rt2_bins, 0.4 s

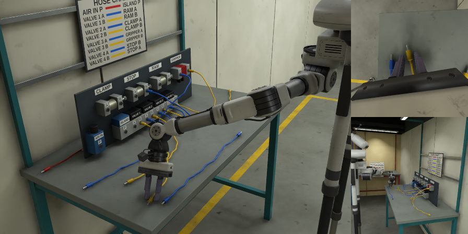R 607 597 15, -12 49 -87, 97 23 0, 26. Base. Camera -63 1389 769, 52 -75 -41, -83 -56 -4

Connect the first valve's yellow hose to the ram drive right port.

0 128 128 128 128 128 128 255 128 128 128
